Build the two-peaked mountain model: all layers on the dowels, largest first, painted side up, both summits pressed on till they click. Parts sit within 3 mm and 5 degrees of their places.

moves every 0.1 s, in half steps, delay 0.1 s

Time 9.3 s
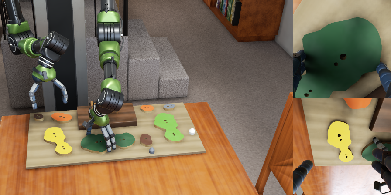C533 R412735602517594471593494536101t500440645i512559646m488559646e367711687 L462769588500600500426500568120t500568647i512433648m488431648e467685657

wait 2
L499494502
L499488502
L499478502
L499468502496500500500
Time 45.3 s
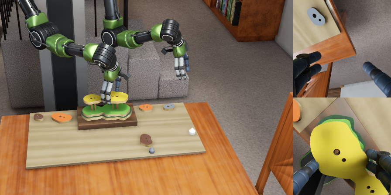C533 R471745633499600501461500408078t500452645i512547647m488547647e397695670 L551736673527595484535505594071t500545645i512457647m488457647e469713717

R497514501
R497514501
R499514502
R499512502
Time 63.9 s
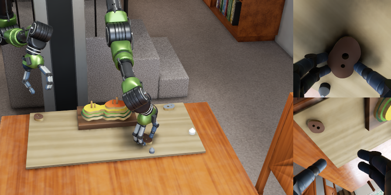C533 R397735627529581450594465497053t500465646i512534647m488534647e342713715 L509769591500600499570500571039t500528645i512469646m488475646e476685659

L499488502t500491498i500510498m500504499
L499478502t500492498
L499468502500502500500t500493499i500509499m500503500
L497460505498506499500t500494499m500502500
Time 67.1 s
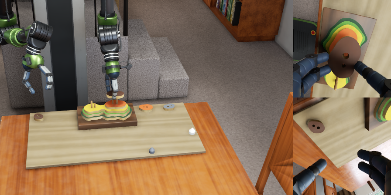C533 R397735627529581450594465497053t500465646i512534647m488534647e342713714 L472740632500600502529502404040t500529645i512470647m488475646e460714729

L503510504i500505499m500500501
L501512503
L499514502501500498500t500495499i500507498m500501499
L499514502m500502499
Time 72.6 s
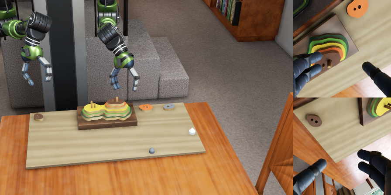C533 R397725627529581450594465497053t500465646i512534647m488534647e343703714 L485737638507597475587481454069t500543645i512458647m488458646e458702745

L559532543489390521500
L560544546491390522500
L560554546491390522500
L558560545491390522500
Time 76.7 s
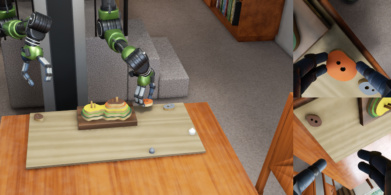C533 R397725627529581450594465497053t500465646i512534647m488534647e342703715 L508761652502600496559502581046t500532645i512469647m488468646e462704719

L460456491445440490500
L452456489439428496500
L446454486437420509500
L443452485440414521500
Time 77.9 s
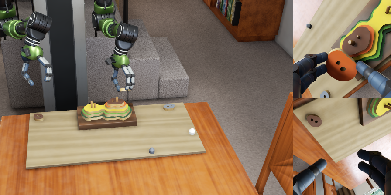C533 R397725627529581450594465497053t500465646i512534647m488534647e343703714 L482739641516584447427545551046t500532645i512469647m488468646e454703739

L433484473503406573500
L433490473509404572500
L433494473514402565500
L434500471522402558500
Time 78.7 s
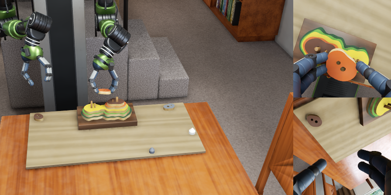C533 R397725627529581450594465497053t500465646i512534647m488534647e343703715 L462738632502596473412489454046t500532645i512469647m488468646e457703738

L444518474538412517500
L450520479535422511500
L463520486524442505500
L476518490516462504500
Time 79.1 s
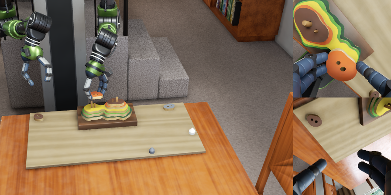C533 R397725627529581450594465497053t500465646i512534647m488534647e343703714 L454741628500600495443496418046t500532645i512469647m488468646e460704731

L487514495508480502500
L494506499
hold
hold
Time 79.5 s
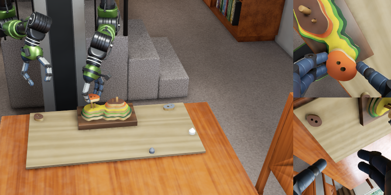C533 R397725627529581450594465497053t500465646i512534647m488534647e342703715 L451743627499600500454500411046t500532645i512469647m488468646e460704728

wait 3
L501500503
hold
hold
L501502503
L504506502
L504510502503498499500
L502512501
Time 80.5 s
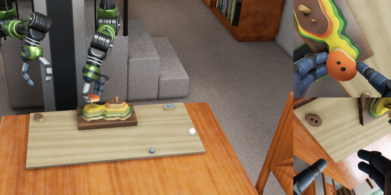C533 R397725627529581450594465497053t500465646i512534647m488534647e342703715 L451744628499600500454500411046t500532645i512469647m488468646e460704728

L502512501
L500512500500500500500
L499512502
L499514502
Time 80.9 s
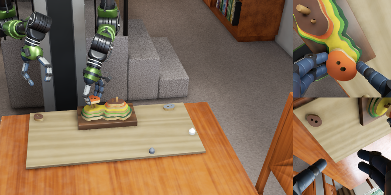C533 R397725627529581450594465497053t500465646i512534647m488534647e342703715 L452746628500600502455501411046t500532645i512469647m488468646e460704727

L499514502
L499514502
L501514503
L501514503
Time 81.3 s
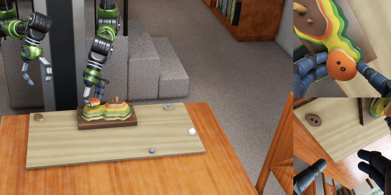C533 R397725627529581450594465497053t500465646i512534647m488534647e342703715 L452748627500600501454501411046t500532645i512469647m488468646e460704728

L501514503
L500514500
L500514500
L499514502
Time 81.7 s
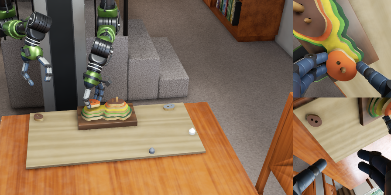C533 R397725627529581450594465497053t500465646i512534647m488534647e342703715 L452751628500600501454501411046t500532645i512469647m488468646e460704728

L499514502
L501514503
L501510503
L501506503
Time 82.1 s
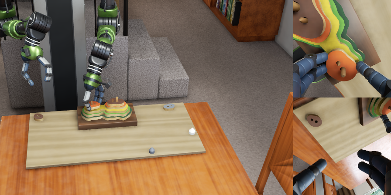C533 R397725627529581450594465497053t500465646i512534647m488534647e342703715 L452753627500600501454501411046t500532645i512469647m488468646e460704728

hold
hold
hold
L499502502t500491498i500508498m500509498
Lt500497500i500503500m500503500
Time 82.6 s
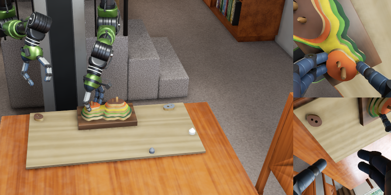C533 R397725627529581450594465497053t500465646i512534647m488534647e342703715 L452754628500600501454501411046t500532645i512469647m488468646e460704729

Lt500501500i500499500m500499500
L499498502t500502500i500498500m500498500
L499494502t500503500i500496500m500496500
L499484502t500504500i500495500m500495500
L501470503t500507500i500492500m500494500
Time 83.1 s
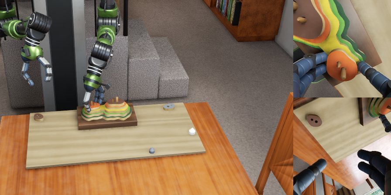C533 R397725627529581450594465497053t500465646i512534647m488534647e343703715 L452754628500600502454501411051t500535645i512467646m488466646e460704728

L504454502t500504500i500496500m500497500
L518442509494504499500t500506500i500493500m500494500
L537434514487508498500
L569436528478514495500
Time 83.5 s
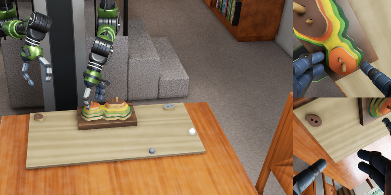C533 R397725627529581450594465497053t500465646i512534647m488534647e342703715 L452749628500600501454501411061t500540645i512461646m488462646e460704728

L598444541469520491500
L625462550464526486500
L642480556463530484500
L650500558471530481500
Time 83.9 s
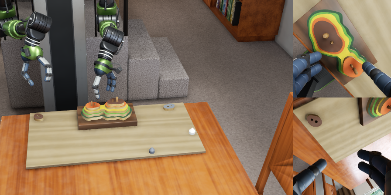C533 R397725627529581450594465497053t500465646i512534647m488534647e342703715 L466739633503599487446490417069t500543645i512457646m488457646e457703738

L653514557481530479500
L654528555494530477500
L654538553503530477500
L654546553507528477500
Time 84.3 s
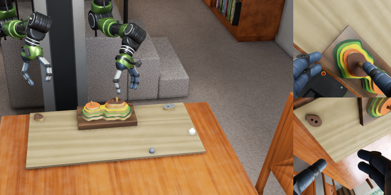C533 R397725627529581450594465497053t500465646i512534647m488534647e343703715 L489740641509596473432487428069t500543645i512457646m488457646e450702740

L652550554512528477500
L648552553512528477500
L642552552513526479500
L625546545512522481500
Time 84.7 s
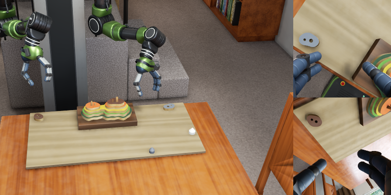C533 R397725627529581450594465497053t500465646i512534647m488534647e343703714 L513748650517595475420498439069t500543645i512457646m488457646e453704731

L602538538512518486500
L565524526
L535512515505506494500
hold
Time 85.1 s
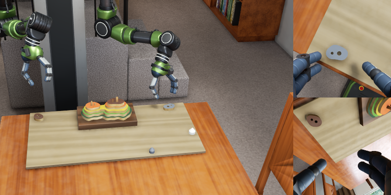C533 R397725627529581450594465497053t500465646i512534647m488534647e343703715 L530754656522595478415507449069t500543645i512457646m488457646e461704724

hold
hold
hold
L501504498504500504500
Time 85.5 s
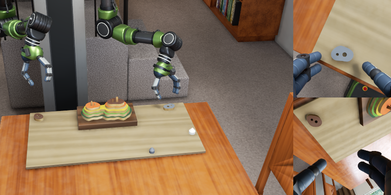C533 R397725627529581450594465497053t500465646i512534647m488534647e343703715 L532755657523595479414509450069t500543645i512457646m488457646e462704724

L502512496509500509500
L506524492518500518500
L510538489525500526500
L511544488529500531500
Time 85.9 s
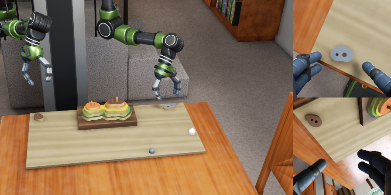C533 R397725627529581450594465497053t500465646i512534647m488534647e343703715 L532757657519597483414508450069t500543645i512457646m488457646e465704722

L511548488528500530500
L508544493522500522500
L504540497515500514500
L500532500
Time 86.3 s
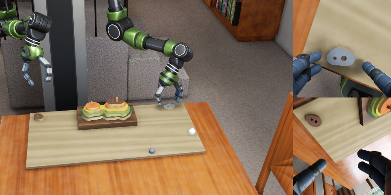C533 R397725627529581450594465497053t500465646i512534647m488534647e343703714 L534764655503600497413501451069t500543645i512457646m488457646e476702714

L498524499
hold
L500506500
L499502502
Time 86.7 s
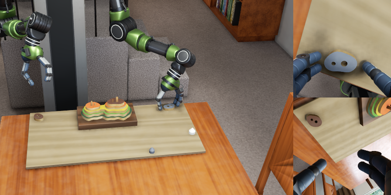C533 R397725627529581450594465497053t500465646i512534647m488534647e342703715 L534769655500600500413500451069t500543645i512457646m488457646e479701712

Lt500496500i500504500m500504500
Lt500488500i500512500m500512500
Lt500488500i500512500m500512500
Lt500489500i500512500m500512500
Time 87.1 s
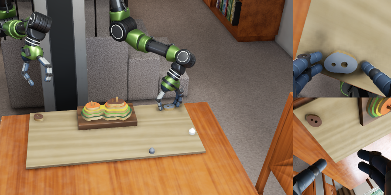C533 R397725627529581450594465497053t500465646i512534647m488534647e342703715 L534769655500600500413500451062t500539645i512461646m488461647e479701712

Lt500497500i500502500m500503500
Lt500493498i500505499m500504499
Lt500488497i500508498m500507498
Lt500488497i500509498m500508498
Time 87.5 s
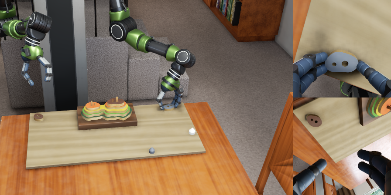C533 R397725627529581450594465497053t500465646i512534647m488534647e342703715 L534769655500600500413500451048t500533645i512467647m488468647e479701712

Lt500487497i500511498m500510498
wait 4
L497498501
hold
hold
R498504504501508494500 L497494501
R496510504503520486500 L497488501
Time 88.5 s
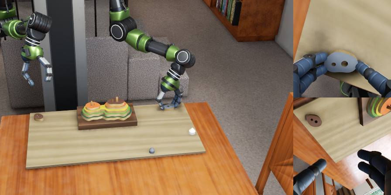C533 R397725627529581450594465497053t500465646i512534647m488534647e342703715 L534769655500600500413500451046t500531645i512467646m488468646e479701712

R493520505506540470500 L497476501
R491530504511558456500 L497466501498504499500
R488540505519576445500 L491460500496512496500
R487546507527586438500 L484458496490524488500
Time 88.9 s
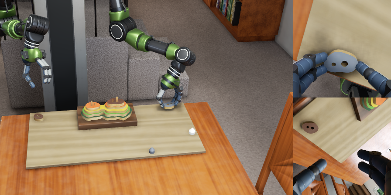C533 R397729628531579446584451476053t500465646i512534647m488534647e342703716 L534766654500600500413500451046t500531645i512467646m488468646e479701712

R486548506534594437500 L471460494484544478500
R486548506541596438500 L460464491477564470500
R486548506545598442500 L450466488474580462500
R486548506549598447500 L442470486475590456500
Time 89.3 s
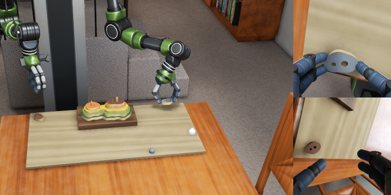C533 R395736628530578445541438433053t500465646i512534647m488534647e343703719 L530760653511599490404508473046t500531645i512467646m488468646e473703715

R488546505551598452500 L438470485480596452500
R489546504554600456500 L437470484485598450500
R489546504554602460500 L435466483490602448500
R489546504552602464500 L433466482498604450500
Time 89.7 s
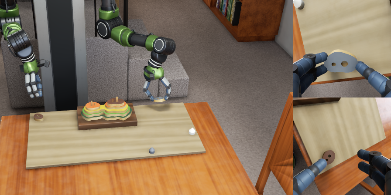C533 R393744629524586454484457411053t500465646i512534647m488534647e346703718 L521755650526592470408533521046t500531645i512467646m488468646e463704722

R490544506549602469500 L431464481506608449500
R490542506547600474500 L429464480512608450500
R493538505539588480500 L429462477518610451500
R494530504530572484500 L429462477522610453500
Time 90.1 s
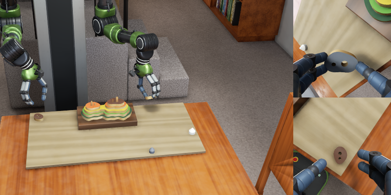C533 R391751629516593467433486427053t500465646i512534647m488534647e348703718 L511750646529585456446552566046t500531645i512467646m488468646e457704729

R496520504519548489500 L429462476526610453500
R496510503 L429462477528610454500
L429462477531610457500
R499500502501504498500 L430462478533610461500
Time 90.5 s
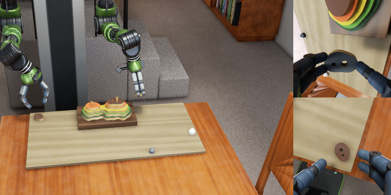C533 R391755630513596474416497446053t500465646i512534647m488534647e348703718 L500744641523585453507547588046t500531645i512467646m488468646e457704732

L433464477538608465500
L436468476541606472500
L438472476545604478500
L441480475548602484500
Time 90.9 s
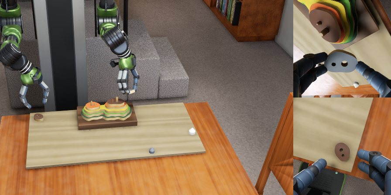C533 R391755630514596474415498447053t500465646i512534647m488534647e348703719 L489739637513591460563523574046t500531645i512467646m488468646e459704730

L445488476551600488500
L446496477553596493500
L452502480547588497500
L456510485540576500500
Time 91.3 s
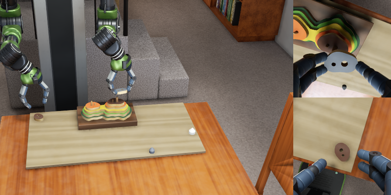C533 R391755630514596474415498447053t500465646i512534647m488534647e348703719 L480737634503599483594503534046t500531645i512467646m488468646e460704722

L470514489529556501500
L479516494520538501500
L490512497
hold
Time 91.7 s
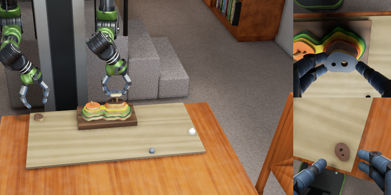C533 R391755630514596474415498447053t500465646i512534647m488534647e348703719 L475740632500600499600500505046t500531645i512467646m488468646e460704716

hold
L499500502
hold
L499500502500500500500
hold
L502504501
L504506500502502501500
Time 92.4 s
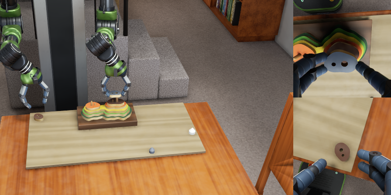C533 R391755630514596474415498447053t500465646i512534647m488534647e348703719 L475740632499600500600501502046t500531645i512467646m488468646e460704716

L504510500
L502512501
L501512503
L501512503
